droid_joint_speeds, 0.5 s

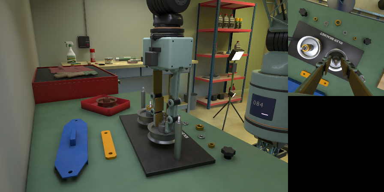R joints -9 44 99 0 37 2, 825 125 83, 0 0 -100, -12 99 0, 43. Torso joints 160. Camera 1119 573 314, -43 -86 -28, -89 45 0

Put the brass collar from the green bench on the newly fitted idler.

[0.00, -0.09, 0.01, 0.00, 0.08, 0.00, 0.75, 0.000]
